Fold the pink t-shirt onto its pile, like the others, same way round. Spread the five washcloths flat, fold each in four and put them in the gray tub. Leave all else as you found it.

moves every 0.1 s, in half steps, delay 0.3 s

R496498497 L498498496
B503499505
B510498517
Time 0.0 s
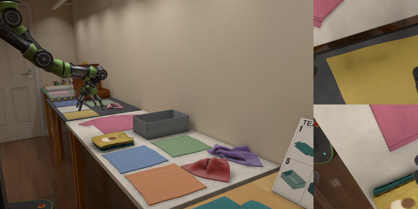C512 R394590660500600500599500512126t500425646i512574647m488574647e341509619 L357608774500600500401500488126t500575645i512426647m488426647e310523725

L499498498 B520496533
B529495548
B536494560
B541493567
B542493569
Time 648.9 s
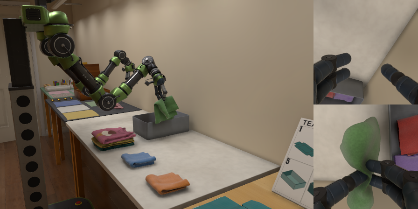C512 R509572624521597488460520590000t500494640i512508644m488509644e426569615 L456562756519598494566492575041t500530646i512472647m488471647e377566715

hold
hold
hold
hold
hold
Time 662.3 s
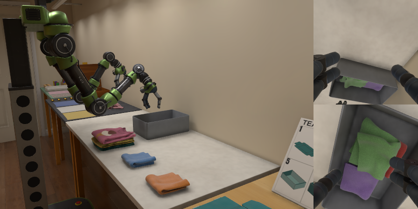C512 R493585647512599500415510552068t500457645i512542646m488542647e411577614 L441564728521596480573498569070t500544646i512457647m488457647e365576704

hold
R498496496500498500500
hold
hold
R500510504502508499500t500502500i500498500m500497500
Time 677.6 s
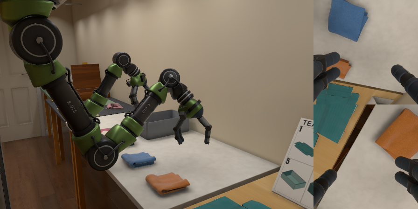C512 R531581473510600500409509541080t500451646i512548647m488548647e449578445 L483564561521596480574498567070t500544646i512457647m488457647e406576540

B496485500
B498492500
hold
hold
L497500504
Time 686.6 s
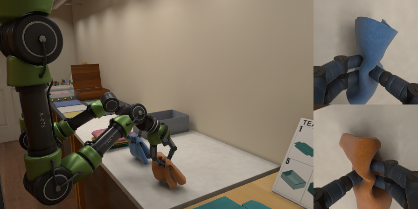C512 R505602485521597509409523466006t500490641i512513645m488513645e422586418 L472602549520597512581477554004t500510642i512488644m488489644e371586515

R526440497500514500500 L513440527497476499500
R525450491502518499500 L508450536498468496500
R526458486502522499500 L503458544499462494500t500477487i500520491
R525460484502524499500 L503460546502458495500
R525462484502524499500 L503460546502458495500
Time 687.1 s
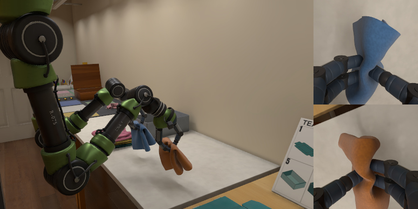C512 R511588485520598507406521474006t500490641i512513645m488513645e431585427 L476588555517598513573479564004t500510642i512488644m488489644e384585518

R528460485504524498500 L504460545501458493500
R528462485504524498500 L504460545501458493500
R528460485504524498500 L504460545499458494500
R525460484504524498500 L504460545500458496500
R525462484504524500500 L504462545501458493500
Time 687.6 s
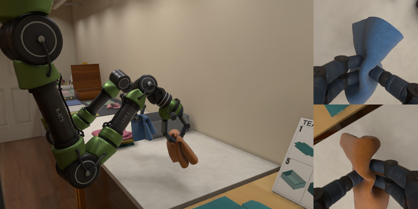C512 R517580482522597505403522491005t500490641i512512645m488513645e438583432 L477580565517597518550476583004t500510642i512489644m488489644e394583521

R524472485504522500500 L503472546502458495500t500477487
R522482486502522499500 L500482546500458496500
R520490487502520499500m500478490 L499492544498458496500
R519494489502520499500 L499494544499458494500
R519494489504520498500 L499494544499458494500
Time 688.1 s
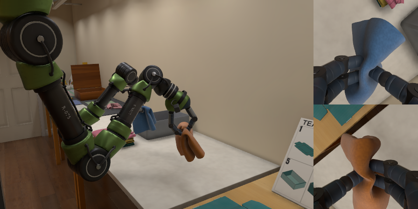C512 R523573479523597504403523508005t500490641i512512645m488513645e444580437 L478573575515596522521475594003t500510641i512489644m488489644e404579526

R519494489504520498500 L499494544499458494500
R518494488504520498500 L500494546498458496500
R520494487504520498500 L500494546498458496500
R520492487502520499500 L499494544499460494500
R521492489502520499500 L499494544499460494500m500519491
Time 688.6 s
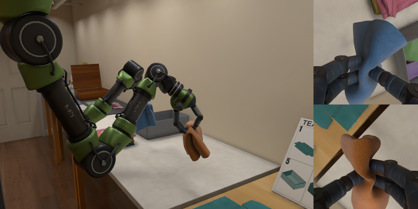C512 R528572477524597503405523523005t500490641i512512645m488513645e448579438 L478572585512596525490476597003t500510641i512489644m488489644e411575530

R518494488502520499500 L499494544499458494500
R517494489504518498500 L500492541500460496500i500520491
R511496492504514498500 L498494530501472497500
L499496514499486498500
R501498497 L497498504t500477487
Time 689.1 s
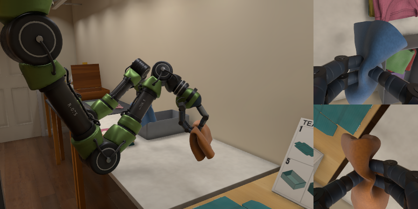C512 R532571474525597501410523536005t500490641i512512645m488513645e451577440 L478571595507596526461479590003t500510641i512489644m488489644e418570536

hold
R499498498500500500500
R499498498
hold
hold
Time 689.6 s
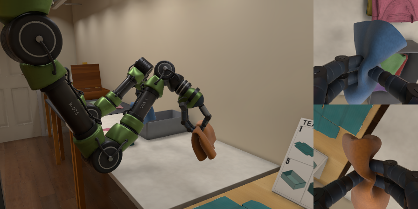C512 R534570474526597501412523541005t500490641i512512645m488513645e452577440 L478571598506596526453479586003t500510641i512489644m488489644e419569537

hold
hold
hold
hold
hold
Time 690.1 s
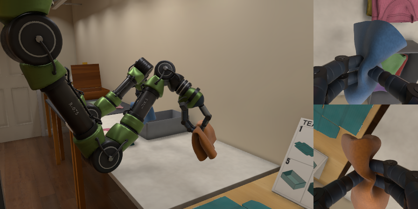C512 R534570474525597501411523540005t500490641i512512645m488513645e452577440 L478571598506596526453479586003t500510641i512489644m488489644e419569537

hold
hold
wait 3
B502505500
B506513500
B511523500
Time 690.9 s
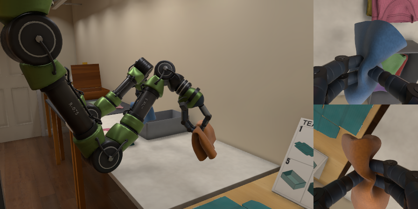C512 R534570474525597501411523540005t500490641i512512645m488513645e452577440 L478571598506596526453479586003t500510641i512489644m488489644e419569537

B516532500
B520540500
B523547500
B525552501
B528556501
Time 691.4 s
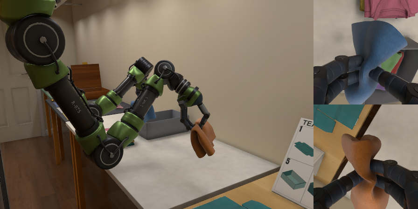C512 R534570486525597501411523540005t500490641i512512645m488513645e452576456 L478571610506596526453479586003t500510642i512489644m488489644e419569553

B529559500
B530561500
B530561500
B529559501
B527556501
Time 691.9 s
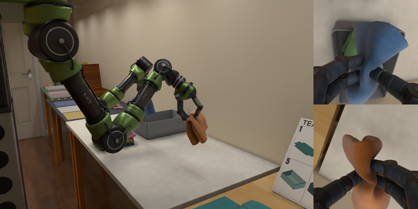C512 R534570519525597501411523540005t500490641i512512645m488513645e452577490 L478571643506596526453479586003t500510641i512489644m488489644e418569587

B525552500
B522546500
B519539500
B515531500
B511522500
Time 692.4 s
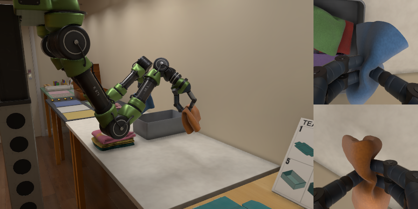C512 R533570554525597501411523540005t500490641i512512645m488513645e451577522 L477571678506596526453480586003t500510641i512489644m488489644e418569619

B506512500
hold
hold
hold
hold
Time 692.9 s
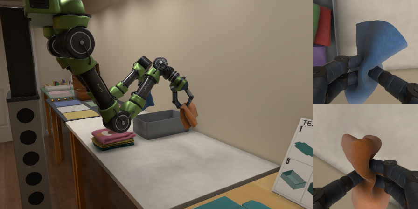C512 R533570568525597501411523540005t500490641i512512645m488513645e451577534 L477571692506596526453480586003t500510641i512489644m488489644e418569630

hold
hold
hold
hold
hold
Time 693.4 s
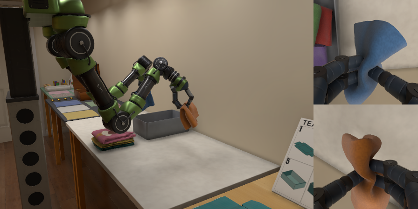C512 R533570567525597501411523540005t500490641i512512645m488513645e451577534 L477571691506596526453479586003t500510641i512489644m488489644e418569630

hold
hold
hold
hold
hold
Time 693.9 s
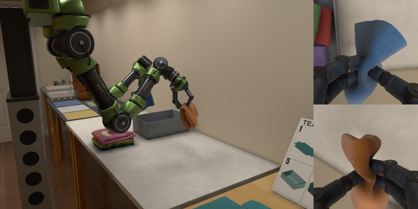C512 R533570567525597501411523540005t500490641i512512645m488513645e451577534 L477571691506596526453479586003t500510641i512489644m488489644e418569630

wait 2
L499518498500498500500
L499540498501496502500
L500556496502494504500
L500558496504492503500
L500558496
L501558493503494501500
L507550480506494503500
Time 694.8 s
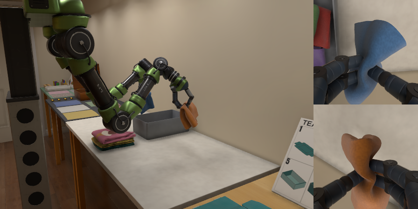C512 R533570567525597501411523540005t500490641i512512645m488513645e451577534 L477578691504596527452478585003t500510642i512489644m488489644e416571629

L514542467510494506500
L520534457514496508500
L522532452514498508500
L522528449513498507500
L522526449509498504500
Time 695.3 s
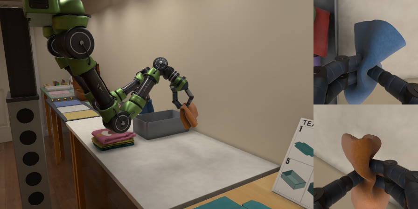C512 R533570567525597501411523540005t500490641i512512645m488513645e451577534 L479589688500595531449473582003t500510642i512489644m488489644e414573625

L523524446505498502500
L523524446504498503500
L522526449t500476486
L521528455499500498500
L520530457495500496500
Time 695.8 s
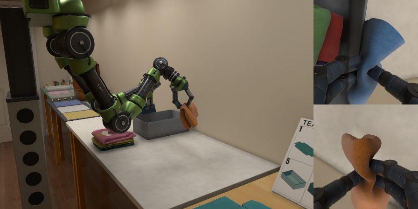C512 R533570567525597501411523540005t500490641i512512645m488513645e451577534 L484595677495592538449465579003t500510642i512489644m488489644e416573619

L518530458494500497500
L516526459494500497500
L516522459493502495500
L516520459493502495500
L516520462493502495500
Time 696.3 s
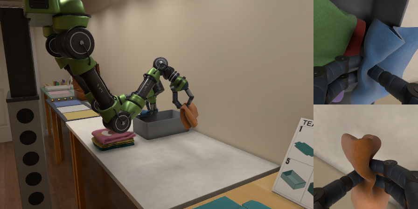C512 R533570567525597501411523540005t500490641i512512645m488513645e451577534 L489602668496593537449467579003t500510642i512489644m488489644e417573616

L515518465493500495500
L514516467493500495500
L514514467491500496500
L512516468491502496500
L511516474493502495500
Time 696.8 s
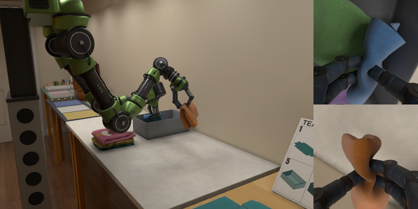C512 R533570567525597501411523540005t500490641i512512645m488513645e451577534 L493606659500595532449473582003t500510642i512489644m488489644e418572614

L508516477493500495500
L507514480493500495500
L507514483493500495500
Li500521490
L499504494
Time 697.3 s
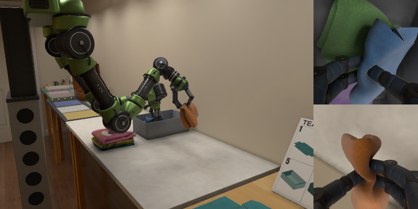C512 R533570567525597501411523540005t500490641i512512645m488513645e451577534 L496610653503596526449479583003t500509642i512489645m488489644e418572613

L498500496
hold
hold
hold
L499502498497500499500
L500506496
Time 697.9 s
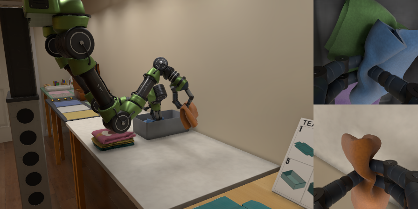C512 R533570567525597501411523540005t500490641i512512645m488513645e451577534 L497612651505597524449482584003t500509642i512489645m488489644e418572613

L502508495
L501508493499500498500
hold
L499502498t500477487
L498500501t500483492i500515494m500514494
Lt500499500i500502499m500501499
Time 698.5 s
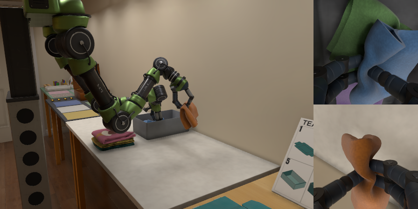C512 R533570567525597501411523540005t500490641i512512645m488513645e451577534 L497614650505597522449483584003t500509642i512489645m488489644e418572613

L496500502t500510504i500493502m500493502
Lt500511504i500492502m500492502
Lt500511503i500492501m500492502
Lt500508502i500496500m500496501
Lt500503500i500499500m500499500
Lt500502500i500497500m500497500
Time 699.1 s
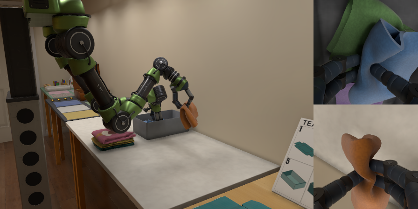C512 R533570567525597501411523540005t500490641i512512645m488513645e451577534 L497614651505597522449483584019t500519645i512482647m488482646e418572613

L498498501t500501499
L496498502i500498500m500498500
hold
Lt500503500i500496500m500497500
hold
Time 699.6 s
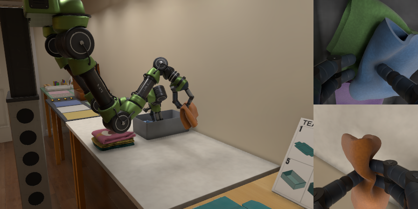C512 R533570567525597501411523540005t500490641i512512645m488513645e451577534 L497614651505597522449483584029t500524646i512478647m488477647e418573613

L498498501
L497490499
L499480498t500501500
L500474496
L502472495
